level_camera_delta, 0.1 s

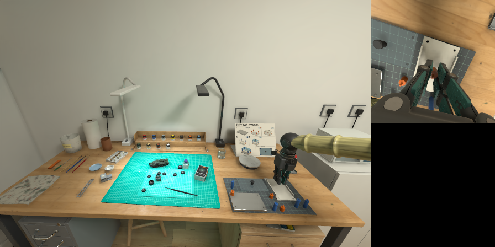R 505 576 606, 1 100 -1, 100 -1 -3, 13. Base. Camera 646, 0 38 92, 100 0 0

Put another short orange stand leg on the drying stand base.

R452500482500500501487 B500500500
